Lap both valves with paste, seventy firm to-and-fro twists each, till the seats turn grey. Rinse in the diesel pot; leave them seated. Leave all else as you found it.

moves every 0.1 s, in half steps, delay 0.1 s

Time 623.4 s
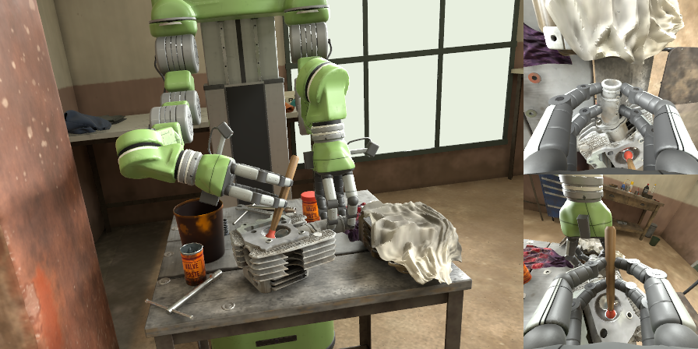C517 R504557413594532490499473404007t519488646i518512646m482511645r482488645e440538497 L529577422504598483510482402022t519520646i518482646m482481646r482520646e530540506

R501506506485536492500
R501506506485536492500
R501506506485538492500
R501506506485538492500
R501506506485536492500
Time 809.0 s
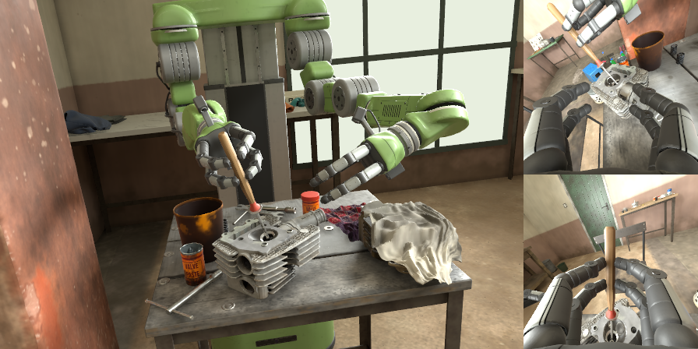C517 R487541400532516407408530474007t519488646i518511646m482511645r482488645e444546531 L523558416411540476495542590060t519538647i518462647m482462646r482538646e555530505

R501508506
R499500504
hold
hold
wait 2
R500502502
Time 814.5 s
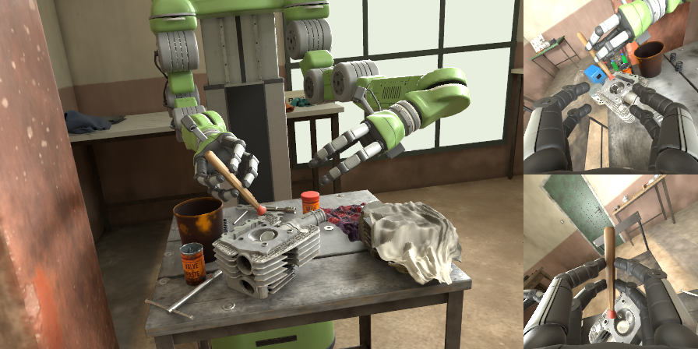C517 R484546403530516406418555483007t518488646i518511646m482511646r482488645e443543536 L523548416411540476495542590060t519538647i518462647m482462646r482538646e555521505

R500486502e498488498 L498486502e500488498
R500488502e500490498 L499486504e500488498
R500490502e498490498 L499488504e500488498
R500486502e498488498 L500488502e500488498
R500484502e498488498 L498486502e498488498
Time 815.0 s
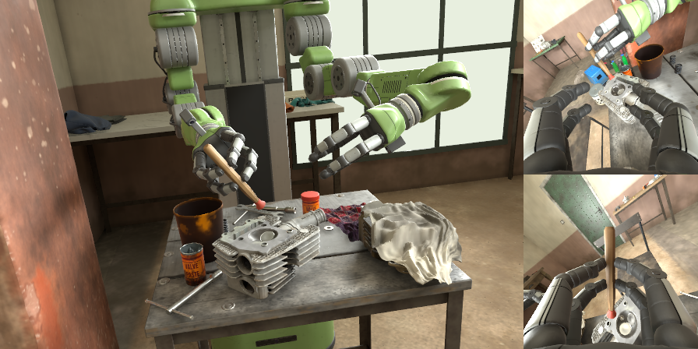C517 R484543403530516406418555483007t518488646i518511646m482511646r482488645e443540536 L523546416411540476495542590060t519538647i518462647m482462646r482538646e555518505

R498490502e498490498 L498488502e498488498
R498490502e498490498 L499488504e500488498
R500488502e498490498 L499488504e500488498
R500488502e500490498 L500490502e500490498
R500488502e498490498 L498490502e501490496
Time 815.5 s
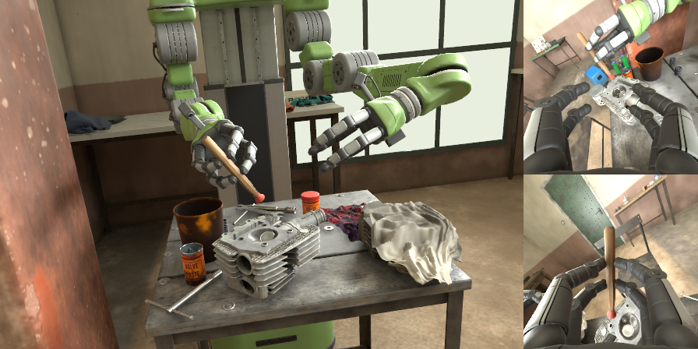C517 R484540403530516406418555483007t518488646i518511646m482511646r482488645e443537536 L523543416411540476495543590060t519538647i518462647m482462646r482538646e555515505

R500486502e498490498 L498486502e498488498
R500488502e498490498 L500488502e500488498
R498490502e498490498 L499490504e500490498
R498488502e498490498 L499488504e500488498
R500486502e498490498 L498486502e500488498
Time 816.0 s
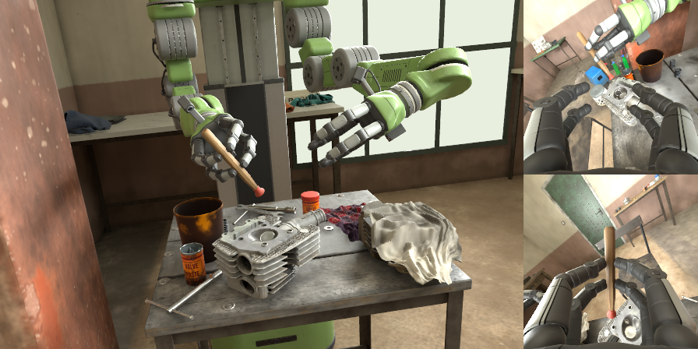C517 R484538403530516406418555483007t518488646i518511646m482511646r482488645e443534536 L523540416411540476495542590060t519538647i518462647m482462646r482538646e555512505

R499490504e500492498 L498490502e501490496
R499490504e498492498 L500490502e500490498
R500488502e498492498 L499488504e500490498
R500490502e499492496 L499490504e500490498
R498492502e498492498 L500492502e500490498
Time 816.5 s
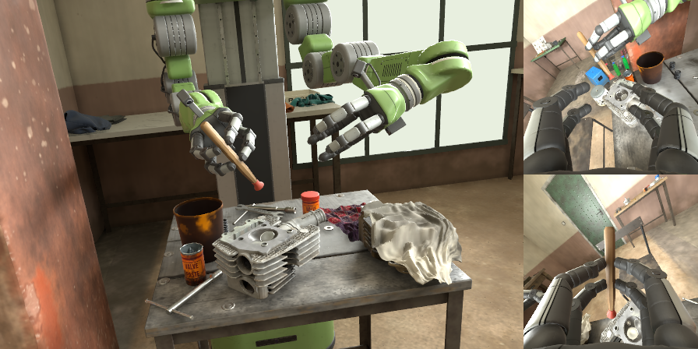C517 R484535403530516406418555483007t518488646i518511646m482511646r482488645e443532536 L523537416411540476495543590060t519538647i518462647m482462646r482538646e555509505

R498490502e498490498 L500490502e501490496
R500488502e500490498 L498488502e498490498
R500490502e500492498 L497488504e498490498
R500490502e498492498 L497488504e500490498
R498488502e498490498 L500490502e500490498
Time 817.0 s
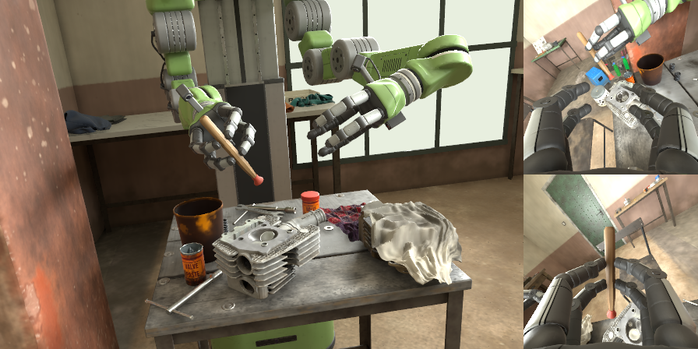C517 R484533403530516406418555483007t518488646i518511646m482511646r482488645e443529536 L523535416411540476495542590060t519538647i518462647m482462646r482538646e555507505

R500488502e498490498 L500490502e501490496
R500490502e498492498 L500490502e500490498
Re498494498 Le500492498
Re498494498 Le500494498
Re498496498 Le500494498
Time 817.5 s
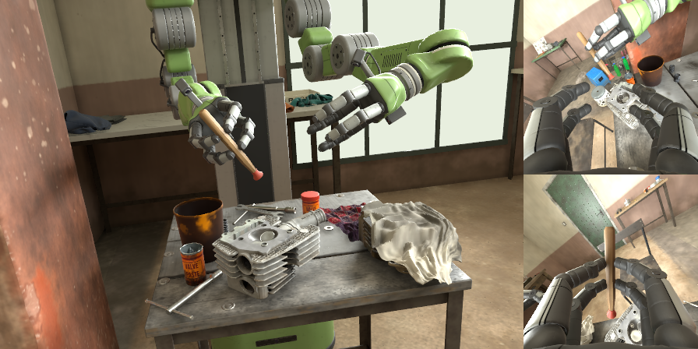C517 R484530403530516406418555483007t518488646i518511646m482511646r482488645e443527536 L523533416411540476495543590060t519538647i518462647m482462646r482538646e555505505

Re498496498 L497496504e500494498
Re498496498 Le500496498
hold
hold
R526506516502488512500 L510494503
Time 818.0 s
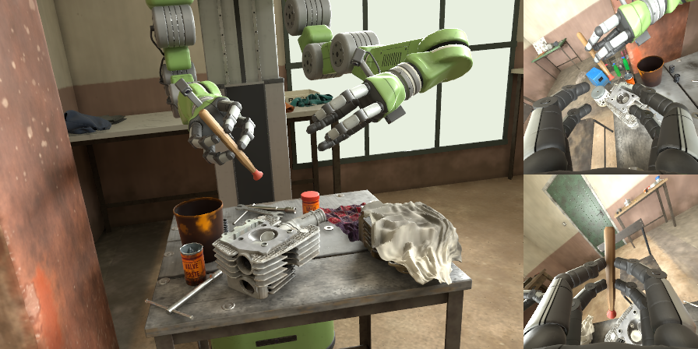C517 R484531403530516406418555483007t518488646i518511646m482511646r482488645e443526536 L523533416411540476495542590060t519538647i518462647m482462646r482538646e555504505

R554516532507474523500e502496500 L522490505e513500496
R576524547510466532500e502494500 L533486507e517504496
R587530560511460540500 L541482508
R586532568510456542500 L555476510
R579536573510454542500 L569472512
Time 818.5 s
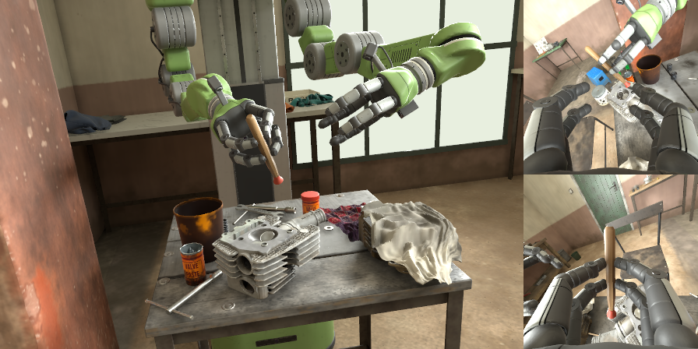C517 R499536412545530416413536466007t518488646i518511646m482511646r482488645e444525537 L530530417411540476495543590060t519538647i518462647m482462646r482538646e559504505

R570540580512454542500 L579468513
R561544585514454542500 L583466513
R552544590514454544500 L579468515
R544546593512452546500 L573470512
R535548598514452546500e509488495 L559474510e538510491
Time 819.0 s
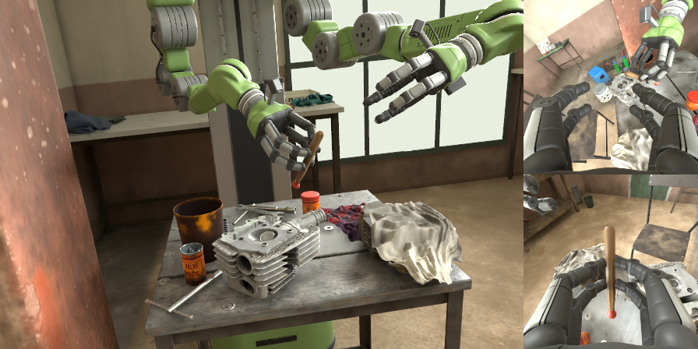C517 R518548435557559443426508434007t518488646i518511646m482511646r482488645e446522538 L551523420411539476495543590060t519538647i518462647m482462646r482538646e570493503

R527546601514452546500 L543480510e527522494
R518548603516450549500 L531488508e521496495
R512548605515448551500 L522488505
R510546606515446551500 L509494505
R509546608517448553500
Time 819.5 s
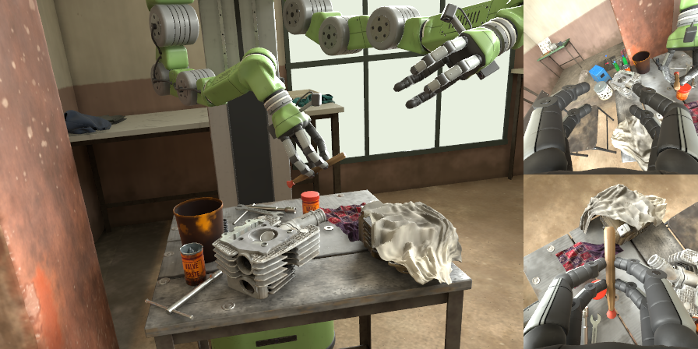C517 R525562463543587476464492407007t518488646i518511645m482511646r482488645e451518538 L564518421411539476495542590060t519538647i518462647m482462646r482538646e578491502

R520550606515450551500
R533556599514452546500
R543558581511466536500
R548558559507480521500
R535558537503490508500
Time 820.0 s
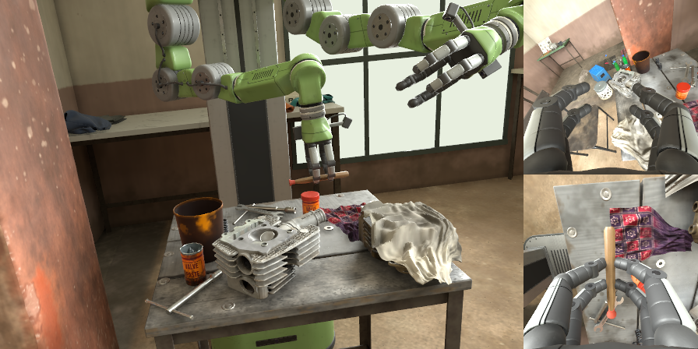C517 R532578490507600498509498400007t518488646i518511645m482511646r482488645e465515537 L564518421411540476495542590060t519538647i518462647m482462646r482538646e578491502

R520556519502496502500
R505546507500498500500
R500532502
R498524502
R498516502
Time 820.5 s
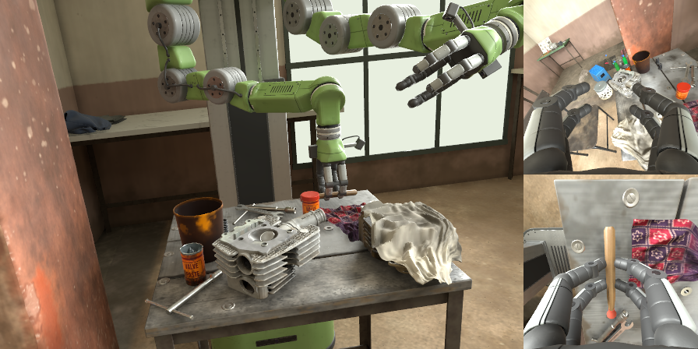C517 R537591495502600500515500401007t518488646i518511645m482511646r482488645e471519536 L564518421411540476495542590060t519538647i518462647m482462646r482538646e578491502

R498510500
R498508502
hold
R498500502
Re500552498
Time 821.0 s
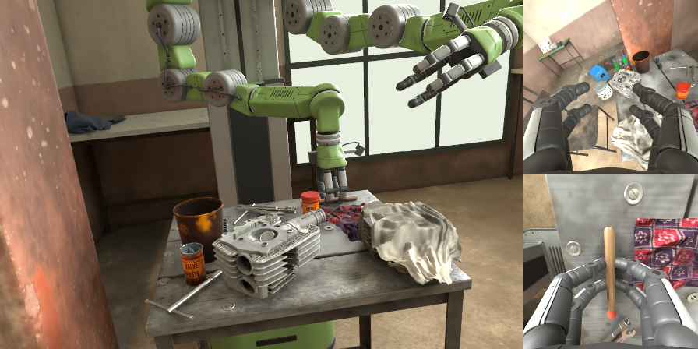C517 R537595495502600500515500401007t518488646i518511645m482511646r482488645e471520536 L564518421411540476495542590060t519538647i518462647m482462646r482538646e578491502

Re500552498
hold
hold
hold
Ri500465477 L495496503
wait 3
Rt500514494i500480491m500481491r500520491
Rt499500500i500499500m500499500r500501500
Rt500499500i500501500m500501500r500499500
Rt500499500i500501500m500501500r500499500
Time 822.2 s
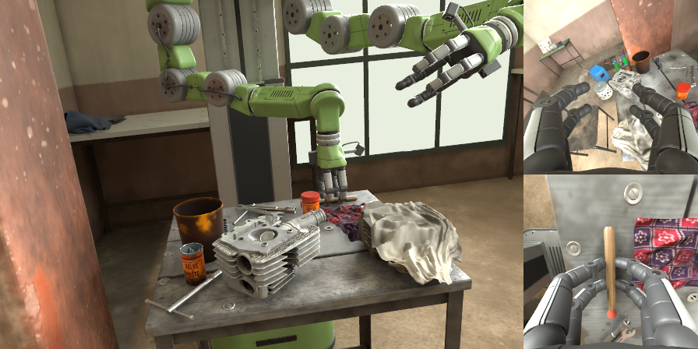C517 R537594495502600500515500401010t518487646i518513646m482513646r482487646e471520536 L564518421411540476495542590060t519538647i518462647m482462646r482538646e578491502

Rt500499500i500501500m500501500r500498500
Rt500498500i500502500m500502500r500498500
Rt500496499i500503499m500504500r500496500
Ri500504499m500504500r500496500
Ri500502499m500504500r500496500
Rt501500500i500501500m500504500r500496500
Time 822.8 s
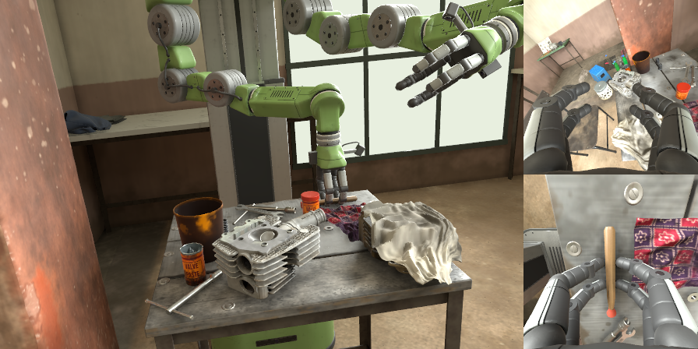C517 R537595495502600500515500401017t518483646i518516646m482515645r482484645e471520536 L564518421411540476495542590060t519538647i518462647m482462646r482538646e578491502

R500496502t500501500
R500488502m500503501
R498476500i500501501m500501501r500500501 L495498505
R498464502t500499501e498498500
R498456502498500498500t500492501i500508501m500506501r500494501e496502501 Le500502500
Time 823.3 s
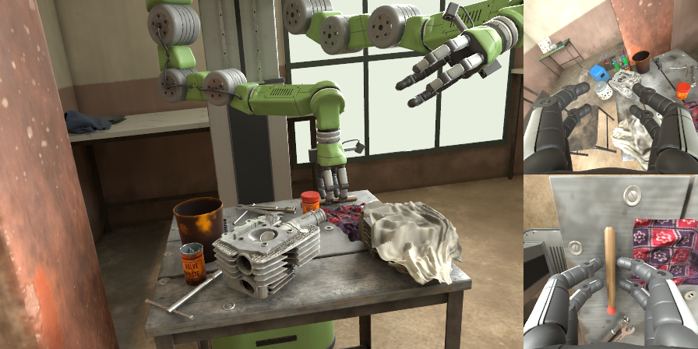C517 R537592495502600500515500401019t518483646i518517646m482519646r482481645e471519536 L564518421411540476495542590060t519538647i518462647m482462646r482538646e578491502

R496452497497500495500t500486501i500513501m500512501r500488501
R493446491490500486500t500486500i500514500m500513500r500487500
R488442484483500479500
R487440480479502473500r500495500
R487444480478502471500
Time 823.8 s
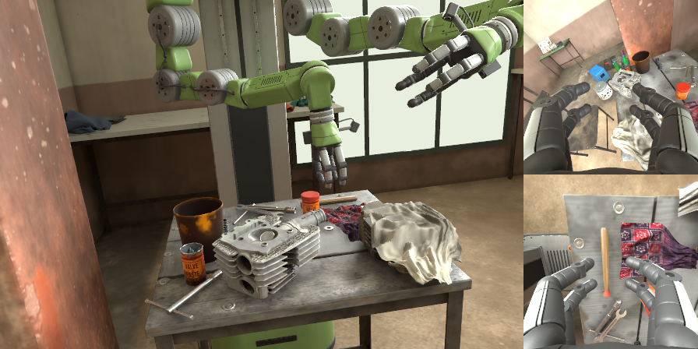C517 R536579492512599492514491401047t518468646i518531647m482531647r482469646e464519540 L564518421411540476495542590060t519538647i518462647m482462646r482538646e578492502

R485450478476500470500
R487456478474500468500
R487462478474502468500
R485468478476502470500
R487476480478500473500
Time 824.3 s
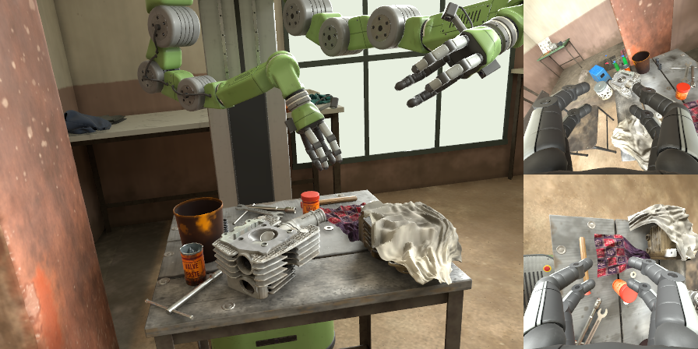C517 R534565485539587471507466406050t518467646i518533646m482533646r482467647e448524549 L564518422411540476495542590060t519538647i518462647m482462646r482538646e578492502

R490484484481500477500
R493488491486500484500
hold
R498498500
hold
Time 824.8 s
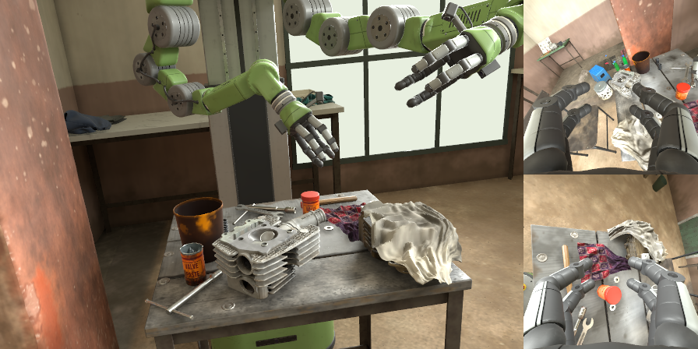C517 R532560481554574459499452412050t518467646i518533646m482533646r482467647e440528555 L564518422411540476495542590060t519538647i518462647m482462646r482538646e578492502

hold
hold
Re507546495
R496500501
R496498501
hold
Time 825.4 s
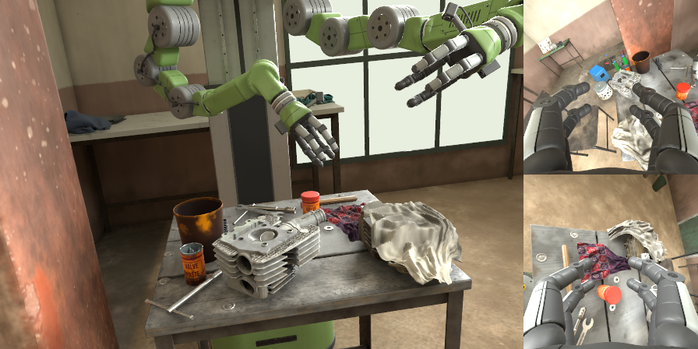C517 R532560481553574459499452412050t518467646i518533646m482533646r482467647e440529555 L564518422411540476495542590060t519538647i518462647m482462646r482538646e578492502

hold
hold
hold
hold
hold
